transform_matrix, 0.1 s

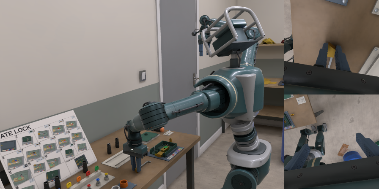R 311 -358 504, 0 0 -100, 0 -100 0, 110. L 369 358 17, 0 0 -100, 100 0 0, 18. Base. Camera -288 1181 595, 58 -79 -21, -81 -58 -5
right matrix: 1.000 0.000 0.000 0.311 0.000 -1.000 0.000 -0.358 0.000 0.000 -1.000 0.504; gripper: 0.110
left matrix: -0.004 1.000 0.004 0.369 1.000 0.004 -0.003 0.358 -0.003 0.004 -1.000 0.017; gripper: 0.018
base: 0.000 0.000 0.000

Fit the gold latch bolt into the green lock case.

left matrix: -0.004 1.000 0.004 0.368 1.000 0.004 -0.003 0.359 -0.003 0.004 -1.000 0.021; gripper: 0.000
